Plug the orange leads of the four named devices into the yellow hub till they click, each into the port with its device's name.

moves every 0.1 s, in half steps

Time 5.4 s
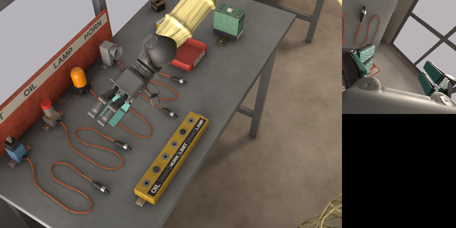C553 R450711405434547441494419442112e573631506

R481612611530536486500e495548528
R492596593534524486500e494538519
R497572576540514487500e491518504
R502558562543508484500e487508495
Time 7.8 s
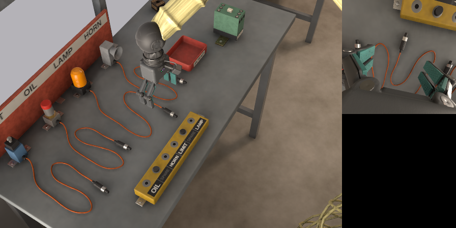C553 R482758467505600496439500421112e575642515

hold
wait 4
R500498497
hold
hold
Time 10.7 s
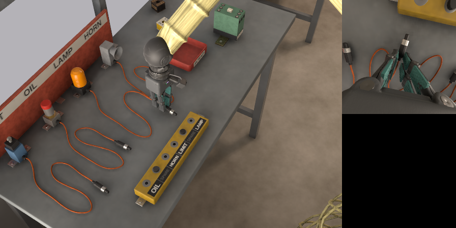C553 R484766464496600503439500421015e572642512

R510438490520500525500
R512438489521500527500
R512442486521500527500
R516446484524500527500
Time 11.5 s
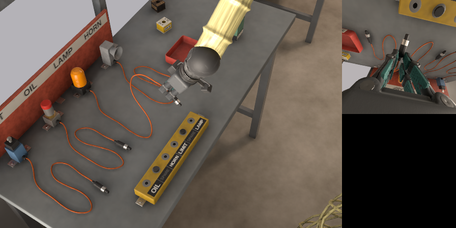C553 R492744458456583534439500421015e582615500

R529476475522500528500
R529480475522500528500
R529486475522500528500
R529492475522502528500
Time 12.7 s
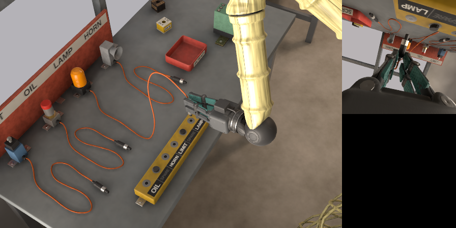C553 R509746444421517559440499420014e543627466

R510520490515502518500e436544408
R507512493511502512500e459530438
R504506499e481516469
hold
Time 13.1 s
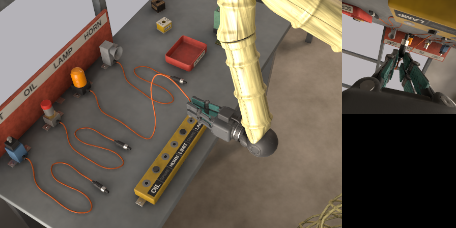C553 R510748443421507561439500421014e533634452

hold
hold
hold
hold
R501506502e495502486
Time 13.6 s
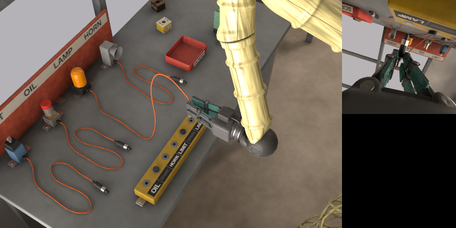C553 R510748443421508561439500421014e533634452

R501512504e490504472
R500516503e487508468
R501518504e486510470
R500516503e489508466
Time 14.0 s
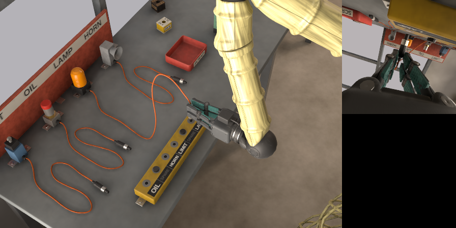C553 R510752444421507561439500421014e531635445

R500512500e491506467
R502510499e491504467
R502508499e493504469
hold
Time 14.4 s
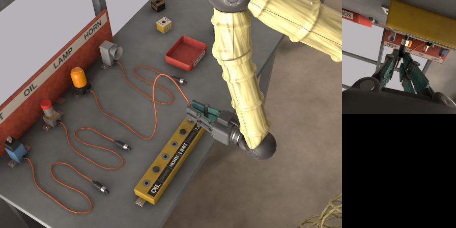C553 R510754444421507561439500421014e529636438

R500502500
R500502500
hold
hold
R500506500e497504485
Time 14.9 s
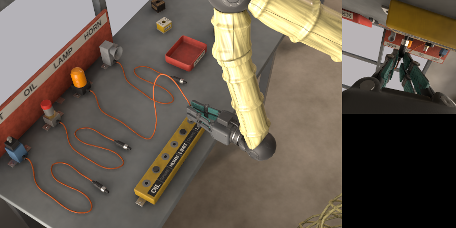C553 R510754444421507561439500421014e529636438

R500510500e494504470
R499512498e493506466
R499514498e493508466
R500514500e494508467
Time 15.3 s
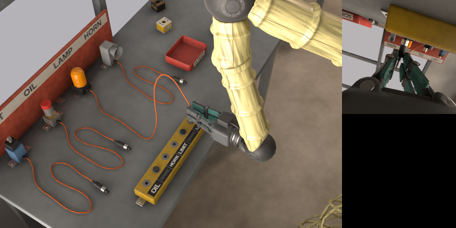C553 R510756444421506561439500421014e527637430

R500512500e496504471
R500508500
hold
R498506501e502496489
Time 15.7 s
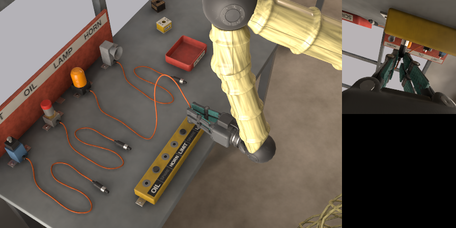C553 R511756444421506561439500421014e526638426

R498502501e503492473
R497500500e504490468
R499498498e505490469
R500498500e503494480
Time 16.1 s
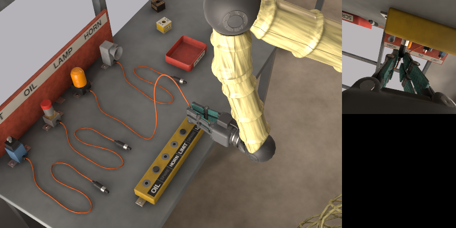C553 R510756444421507561439500421014e527636419

Re501498494
hold
hold
R500498500500500500525
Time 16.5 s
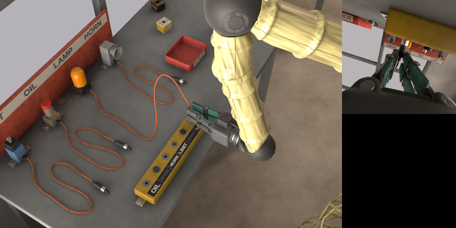C553 R510756444421508561439500421014e527635418

hold
hold
hold
R502500499
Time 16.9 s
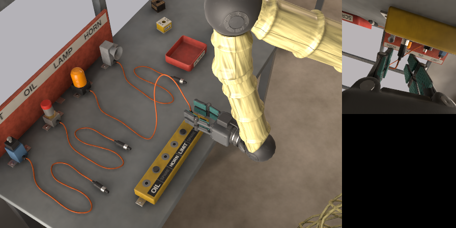C553 R510756444421508561439500421040e527635418

R505496494498502497500
R510490490494506492500
R516480488491512487500
R517470486486516483500
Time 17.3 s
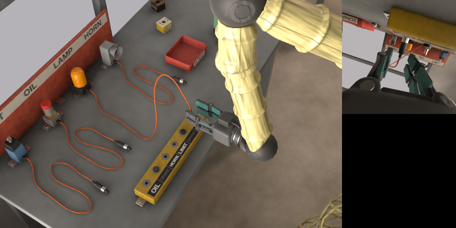C553 R513754443425515564435501424040e531629421

R510462486482518481500
R504456488479520478500
R490450490478518476500
R477446492477514477500
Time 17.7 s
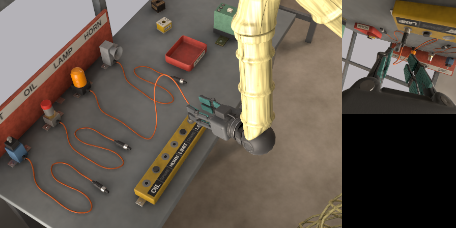C553 R513745440439535571425502434040e547608431

R463444492475510478500e598422583
R448444492472506478500
R434448493472500478500
R421454492472496478500
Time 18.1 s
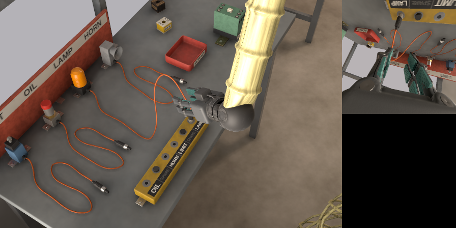C553 R502733438450559564422502437040e567594449

R412462493472492478500e541496576
R408470494475490478500e520514574
R408480494475488478500
R408490494477484477500
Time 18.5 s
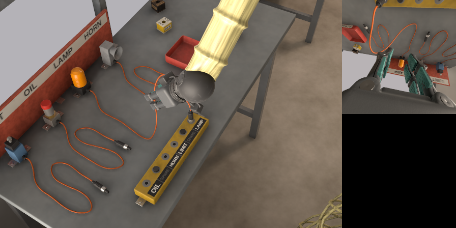C553 R482726436459578547427502432040e572596464

R409500493477484477500
R412508493477484477500
R419520496479484478500
R424530497479484478500
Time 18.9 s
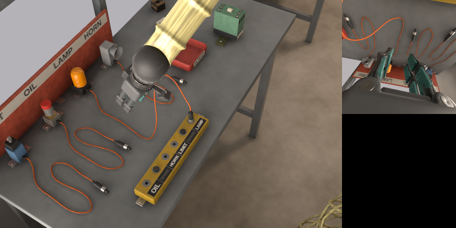C553 R463726434469591528436502423040e564609475

R432542494480486475500
R441554493479488473500
R454566493479488473500
R463576496482490474500
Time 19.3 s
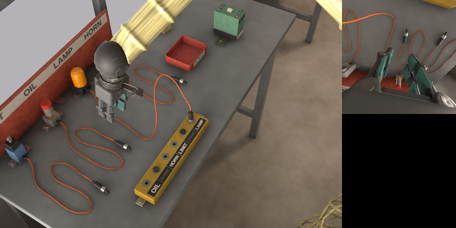C553 R449737433487599510444501417040e551629482

R476582497483492475500
R487582495484494477500
R496566498488498484500
R500544497491500491500e483536500
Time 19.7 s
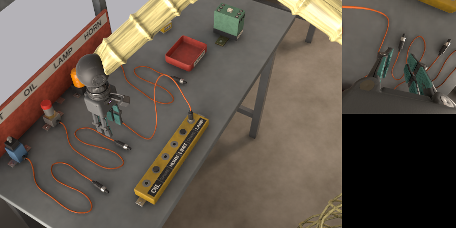C553 R445754432504600499448501415040e542647483

R502520499495500496500
hold
hold
R502508499
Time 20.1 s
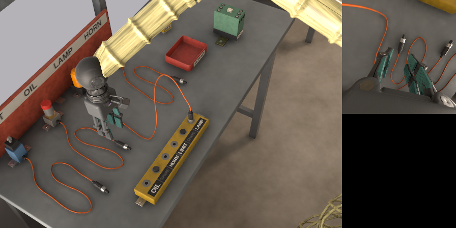C553 R445757432506600496448500415040e541649483

R502520499501498502495
R502536499
R500546497500498500489
R500546497500498500500
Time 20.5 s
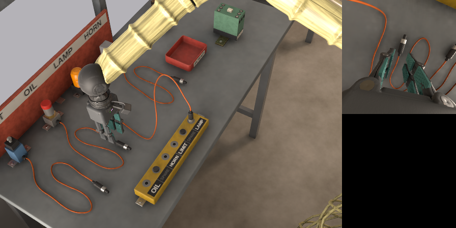C553 R446764432505600497449500414026e539653483

R502538499500498500500
R502528499
R500520500
R500514500
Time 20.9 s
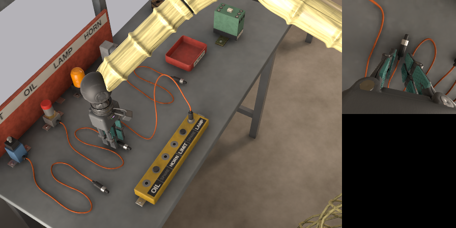C553 R446771432506600497450500414026e537657483

R500508500
hold
hold
R502498499500500500474
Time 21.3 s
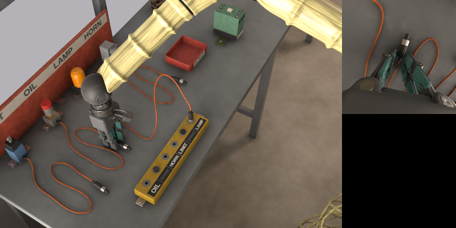C553 R446772432506600497450500414026e537657483

hold
hold
hold
hold
hold
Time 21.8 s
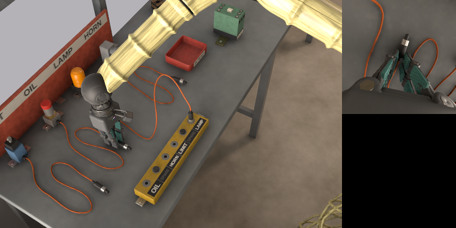C553 R446772432506600497450500414015e537657483

R500488497503500505500
R500476497507500510500e510462493
R504458495512500516500
R507444493514500524500
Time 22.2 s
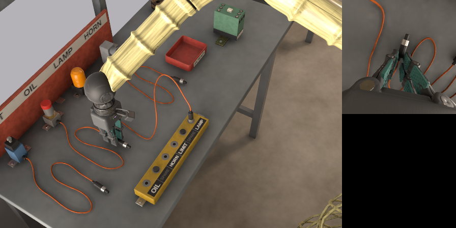C553 R446767431498600501450500414015e539650481

R511438488518500529500
R515438482518500529500
R516440474518500529500
R519444467519500531500
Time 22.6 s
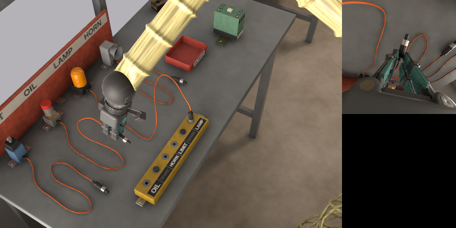C553 R449754428476596514450500414015e546631476

R524450461519500531500e521408419
R527456454519500531500e519416409
R529460450519502531500
R531468447518502529500
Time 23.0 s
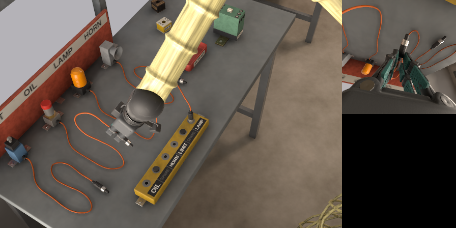C553 R455744419454584527449500414015e550612457

R532474445518500529500
R533480443519500531500
R533486443519502531500
R534492444519502531500
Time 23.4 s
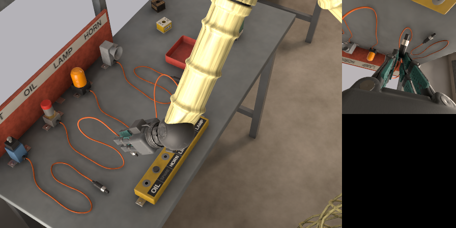C553 R462740407436567538449501414015e551605436

R533500450518502529500e479508415
R533506453518502529500e475518412
R529510458519500531500
R528514463519500531500
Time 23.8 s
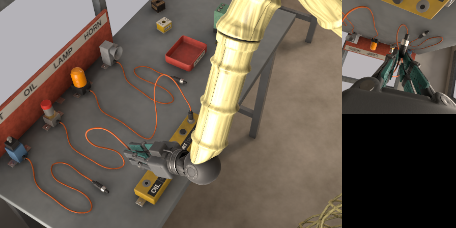C553 R470740396423545546449501414015e546608416

R525518470519502531500
R523522477519502531500e458562427
R519524482518502529500e450574464
R516524488517502527500e450576481
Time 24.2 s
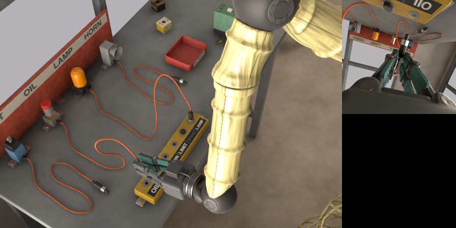C553 R475745390416520551448500415015e537620401

R513520494514500520500e460564492
R508512497509500513500e473544500
R504506499e486524500
R501504502501500502500e496508501
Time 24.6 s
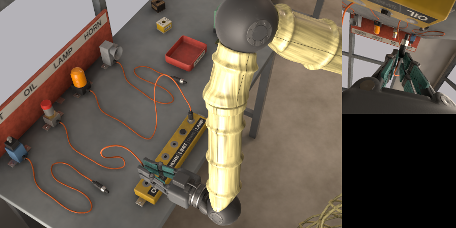C553 R477748389415507552448500415015e531630400

hold
hold
R500498500
hold
R500502500
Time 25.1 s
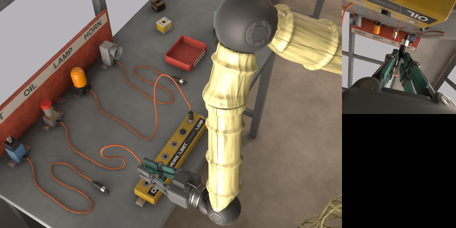C553 R477748389415507552448500414015e531630400

R502510499
R502516499
R502520499
R502522499
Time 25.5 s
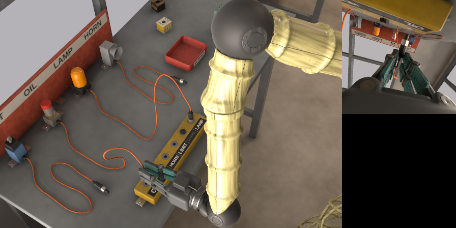C553 R477752389415507552448501415015e530633399

R502518499
R500512500
R500510500
R500508500
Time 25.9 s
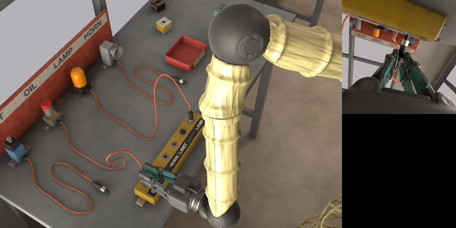C553 R477754389415506552448500414015e528636398

hold
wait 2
R502506499
R502510499
R500514500
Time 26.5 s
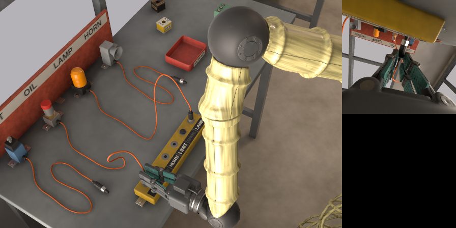C553 R477755389415506552448500414015e528638398

R500514500
R500516500
R500516500
hold
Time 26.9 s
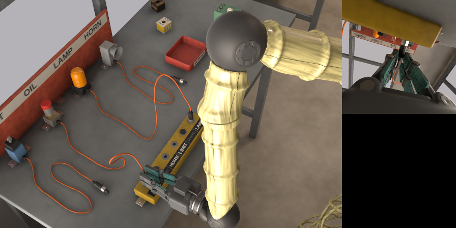C553 R477757389415505552448500414015e527639397

hold
R500506500
R500502500
R500500500
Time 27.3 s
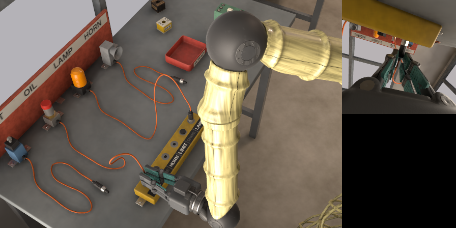C553 R477757389415506552448500414015e527639397

R500498500
hold
hold
hold
R500498500500500500525
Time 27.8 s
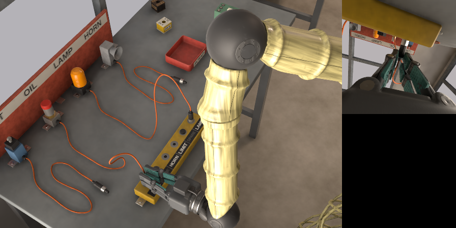C553 R477757389415507552448500414015e527639398

hold
hold
hold
R508496497499500498500
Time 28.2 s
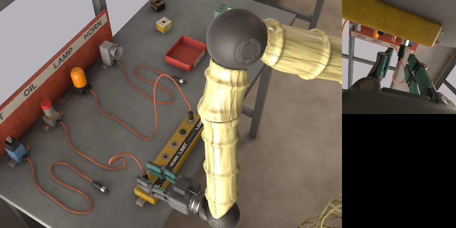C553 R477757389415507552448500414040e527638398

R518486490495502493500
R527468483490502485500
R534446479484502477500
R531426481482502474500
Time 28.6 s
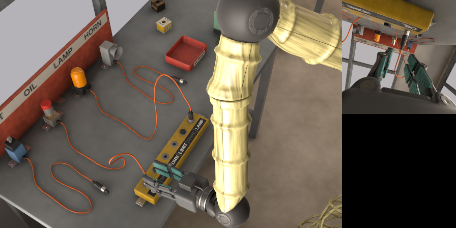C553 R483748385417522552447500415040e532628404

R519412489479502471500e561400601
R502406499478502469500
R486408508476502470500
R465418513478502469500
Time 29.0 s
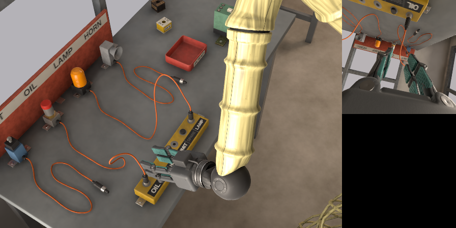C553 R482728385426548547445498416040e546608427

R439432518478502469500
R421456524478502469500e522504604
R411478526478500469500e500528590
R406492527476500470500e486542574
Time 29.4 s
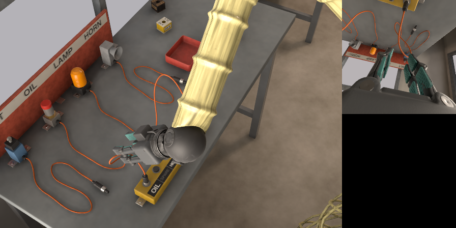C553 R465719390442572538444498417040e552607449

R408498526478502472500e477552561
R410502524479502471500
R408506526479502471500
R408512526479502471500
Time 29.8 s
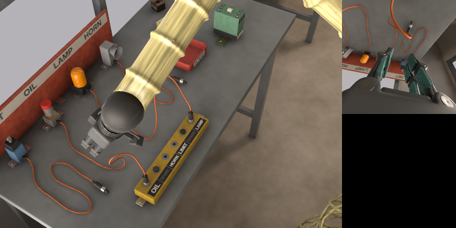C553 R444720395462588526441499419040e545620460

R411522526479502471500
R423540522478502472500
R443566516478500472500
R467586509479500471500
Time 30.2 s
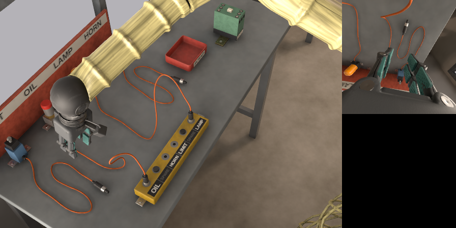C553 R429731399484598511440499420040e534640462

R488594501480502472500
R505594494480502475500
R514590492481502477500
R516576491488502484500
